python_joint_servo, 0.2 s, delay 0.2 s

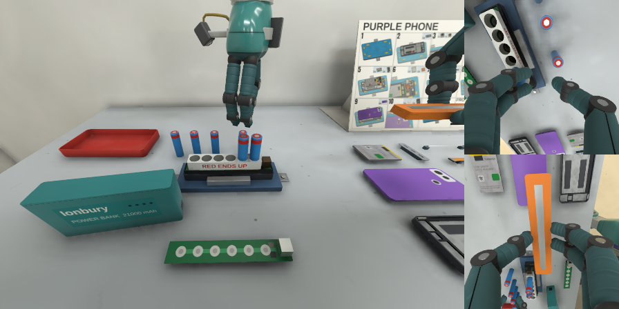R joints 96 89 -77 131 -83 79 63, 367 -263 171, -1 1 -100, -100 -2 1, 18, tips 0 -18 145, 12 17 146, -12 17 146. L joints 109 32 -88 89 -84 77 57, 463 -26 120, -2 0 -100, 93 -37 -2, 25, tips 0 22 145, 12 -21 147, -12 -20 146. Torso joints 444. Base. Head 0 38. Camera 191 0 237, 79 0 -62, 0 -100 0
right.servo_j([1.675, 1.555, -1.349, 2.292, -1.447, 1.380, 1.094])
right.gripper.move(0.018)
right.move_thumb(0.000, -0.018, 0.145)
right.move_index(0.012, 0.017, 0.146)
right.move_middle(-0.012, 0.017, 0.146)
left.servo_j([1.905, 0.554, -1.528, 1.550, -1.460, 1.350, 1.003])
left.gripper.move(0.025)
left.move_thumb(0.000, 0.022, 0.145)
left.move_index(0.012, -0.021, 0.147)
left.move_middle(-0.012, -0.020, 0.146)
torso.move(0.444)
base.move(0.000, 0.000, 0.000)
head.move(-0.002, 0.664)

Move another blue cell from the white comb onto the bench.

right.servo_j([1.673, 1.553, -1.351, 2.291, -1.449, 1.379, 1.094])
right.gripper.move(0.004)
right.move_thumb(0.000, 0.011, 0.131)
right.move_index(0.012, -0.006, 0.135)
right.move_middle(-0.012, -0.006, 0.135)
left.servo_j([1.906, 0.580, -1.564, 1.735, -1.494, 1.300, 1.162])
left.gripper.move(0.020)
left.move_thumb(0.000, 0.018, 0.145)
left.move_index(0.012, -0.016, 0.146)
left.move_middle(-0.012, -0.017, 0.146)
